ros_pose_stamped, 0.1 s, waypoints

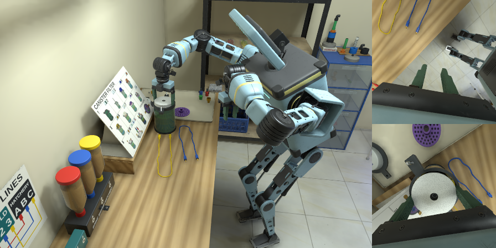R 578 -274 182, 0 0 -100, -74 67 0, 99. L 359 102 277, 0 0 -100, -99 -14 0, 36. Base. Camera 843 1061 977, -23 -79 -57, -96 28 0
right_pose: {position: {x: 0.5783, y: -0.2739, z: 0.1819}, orientation: {x: 0.408, y: -0.913, z: 0.000, w: 0.001}}
right_gripper: {position: 0.0989}
left_pose: {position: {x: 0.3589, y: 0.1019, z: 0.2775}, orientation: {x: 0.756, y: -0.655, z: 0.001, w: 0.003}}
left_gripper: {position: 0.0358}
base: {forward: 0.0000, left: 0.0000, turn_left: 0.000}

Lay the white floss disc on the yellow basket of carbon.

right_pose: {position: {x: 0.5783, y: -0.2737, z: 0.1813}, orientation: {x: 0.402, y: -0.915, z: 0.000, w: 0.000}}
right_gripper: {position: 0.1099}
left_pose: {position: {x: 0.3590, y: 0.1015, z: 0.2770}, orientation: {x: 0.756, y: -0.655, z: 0.001, w: 0.003}}
base: {forward: 0.0005, left: -0.0003, turn_left: 0.000}
